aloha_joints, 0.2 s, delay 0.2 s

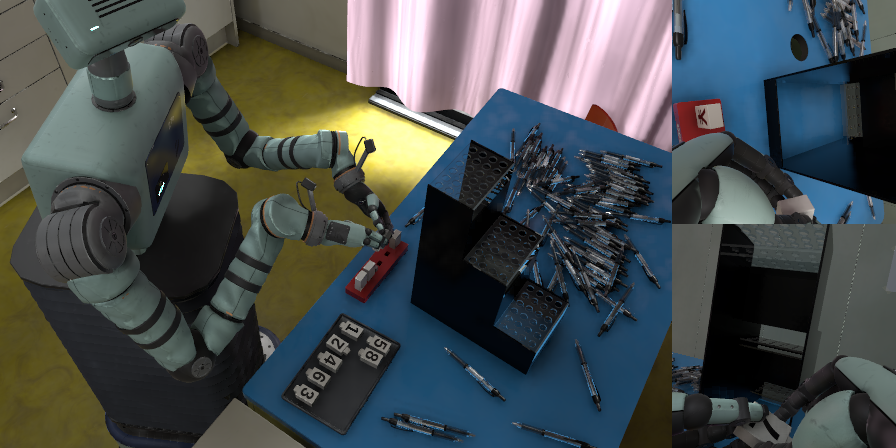R joints 26 9 -45 120 -6 -94 117, 478 -1 137, 59 41 -69, 78 -49 38, 10, tips 14 24 104, 13 55 105, 6 37 53. L joints 19 12 -17 117 56 -75 148, 489 20 137, 36 -93 5, -50 -15 85, 9, tips 13 -27 104, 17 -49 105, 3 -49 105. Torso joints 243. Base. Camera 506 -769 1081, -9 64 -76, 99 13 -1
[0.329, 0.205, -0.296, 2.049, 0.977, -1.313, 2.583, 0.11, 0.013, -0.027, 0.104, 0.017, -0.049, 0.105, 0.003, -0.049, 0.105, 0.454, 0.153, -0.777, 2.092, -0.111, -1.648, 2.036, 0.12, 0.014, 0.024, 0.104, 0.013, 0.055, 0.105, 0.006, 0.037, 0.053, 0.243, 0.000, 0.000, 0.000]

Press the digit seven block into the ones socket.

[0.331, 0.209, -0.292, 2.049, 0.984, -1.314, 2.583, 0.00, 0.015, -0.045, 0.098, 0.016, -0.037, 0.101, 0.004, -0.044, 0.102, 0.448, 0.152, -0.774, 2.107, -0.107, -1.657, 2.028, 0.16, 0.014, 0.021, 0.105, 0.013, 0.057, 0.105, 0.006, 0.038, 0.053, 0.243, 0.000, 0.000, 0.000]
